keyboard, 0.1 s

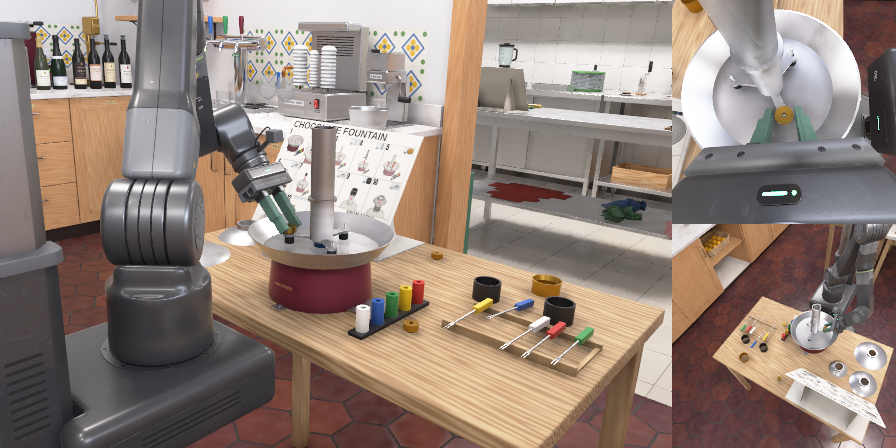R -80 329 1092, 55 76 -34, -52 0 -85, 30. Base. Camera 1219, 1 29 96, 100 -3 0

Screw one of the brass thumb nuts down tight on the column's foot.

> d1 x30
